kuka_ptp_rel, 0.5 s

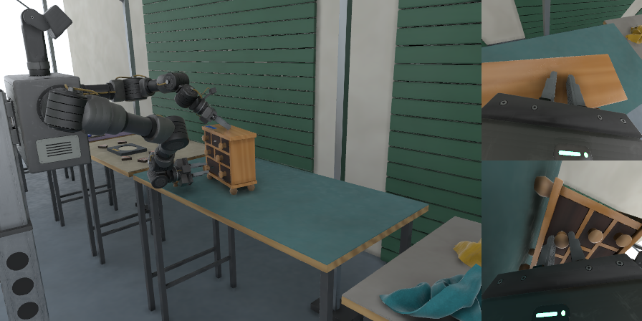R joints 72 -10 -128 74 -29 -98 -147, 630 26 74, 100 -9 0, 5 57 82, 25. L joints 87 9 -79 79 -56 -36 -62, 716 -34 257, 70 -33 -63, -43 -90 0, 20. Torso joints 784. Base. Camera -131 -1437 574, 52 81 -27, 83 -55 -3

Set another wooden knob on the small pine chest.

R: PTP_REL {A1 0.64, A2 -0.57, A3 -1.03, A4 -2.26, A5 0.15, A6 2.50, A7 0.70}
R: GRIP(0.4)
